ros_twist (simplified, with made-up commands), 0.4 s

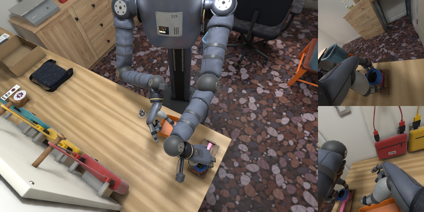R 570 60 140, 50 65 -58, 80 -61 0, 57, tips 15 -2 124, 15 96 126, 6 44 74, -10 40 66, -22 39 60. L 651 226 57, 0 0 -100, 21 -98 0, 47, tips 17 -16 124, 24 -78 125, 5 -78 125, -10 -43 56, -22 -42 51. Base. Camera 866 192 871, -49 -22 -84, -23 97 -12

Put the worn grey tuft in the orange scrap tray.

right_twist: {linear: {x: 0.021, y: 0.037, z: -0.018}, angular: {x: 0.00, y: 0.00, z: 0.17}}
right_gripper: {position: 0.057}
right_thumb: {thumb_x: 0.000, thumb_y: 0.000, thumb_z: 0.000}
right_index: {index_x: 0.000, index_y: 0.000, index_z: 0.000}
right_middle: {middle_x: 0.000, middle_y: 0.000, middle_z: 0.000}
right_ring: {ring_x: 0.000, ring_y: 0.000, ring_z: 0.000}
right_little: {little_x: 0.000, little_y: 0.000, little_z: 0.000}
left_twist: {linear: {x: 0.002, y: -0.002, z: 0.039}, angular: {x: 0.00, y: 0.00, z: 0.00}}
left_gripper: {position: 0.033}
left_thumb: {thumb_x: -0.003, thumb_y: 0.009, thumb_z: 0.003}
left_index: {index_x: 0.002, index_y: -0.007, index_z: 0.001}
left_middle: {middle_x: 0.002, middle_y: -0.002, middle_z: 0.000}
left_ring: {ring_x: 0.000, ring_y: 0.000, ring_z: 0.000}
left_little: {little_x: 0.000, little_y: 0.000, little_z: 0.000}
cmd_vel: {linear: {x: 0.000, y: 0.000}, angular: {z: 0.000}}
